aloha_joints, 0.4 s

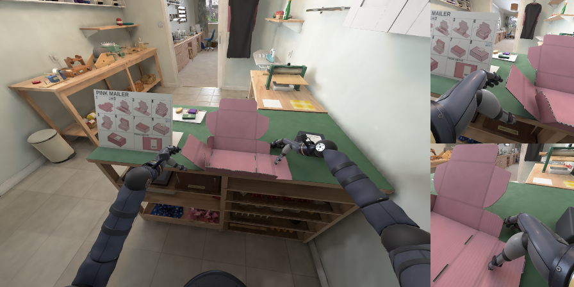R joints 38 44 -32 76 80 -49 13, 652 -276 24, 4 59 -80, 100 1 5, 96, tips 15 -9 124, 21 103 125, 4 103 126, -13 103 122, -28 101 104. L joints 6 20 -9 123 14 -60 58, 556 170 71, 44 -55 -71, -88 -43 -21, 89, tips 15 5 125, 21 -99 126, 4 -98 125, -13 -99 122, -27 -98 106. Torso joints 679. Base. Head 2 42. Camera 133 2 548, 74 3 -67, 3 -100 0
[0.106, 0.346, -0.159, 2.138, 0.247, -1.044, 1.020, 0.93, 0.015, 0.005, 0.125, 0.021, -0.099, 0.126, 0.004, -0.098, 0.125, -0.013, -0.099, 0.122, -0.027, -0.098, 0.106, 0.667, 0.772, -0.550, 1.323, 1.391, -0.864, 0.235, 1.00, 0.015, -0.009, 0.124, 0.021, 0.103, 0.125, 0.004, 0.103, 0.126, -0.013, 0.103, 0.122, -0.028, 0.101, 0.104, 0.679, 0.000, 0.000, 0.000, 0.034, 0.733]

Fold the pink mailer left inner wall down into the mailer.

[0.105, 0.346, -0.159, 2.139, 0.247, -1.044, 1.020, 0.93, 0.015, 0.005, 0.125, 0.021, -0.099, 0.126, 0.004, -0.099, 0.125, -0.013, -0.100, 0.122, -0.028, -0.099, 0.105, 0.720, 0.598, -0.474, 1.073, 1.673, -0.976, -0.146, 1.00, 0.015, -0.010, 0.124, 0.021, 0.104, 0.125, 0.004, 0.104, 0.126, -0.013, 0.105, 0.122, -0.028, 0.103, 0.103, 0.679, 0.000, 0.000, 0.000, 0.032, 0.733]
